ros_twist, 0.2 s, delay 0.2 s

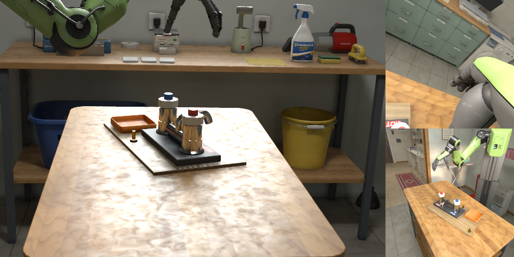R 566 -393 339, 0 0 -100, 62 -79 0, 96, tips 15 -12 123, 21 106 124, 4 106 125, -13 107 122. Base. Camera -475 -1505 547, 66 70 -28, 73 -68 4

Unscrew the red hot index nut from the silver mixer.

twist: {linear: {x: 0.027, y: 0.000, z: -0.014}, angular: {x: -0.01, y: 0.03, z: -0.01}}
gripper: {position: 0.096}
thumb: {thumb_x: 0.000, thumb_y: 0.000, thumb_z: 0.000}
index: {index_x: 0.000, index_y: 0.000, index_z: 0.000}
middle: {middle_x: 0.000, middle_y: 0.000, middle_z: 0.000}
ring: {ring_x: 0.000, ring_y: 0.000, ring_z: 0.000}
cmd_vel: {linear: {x: 0.062, y: 0.000}, angular: {z: -0.03}}
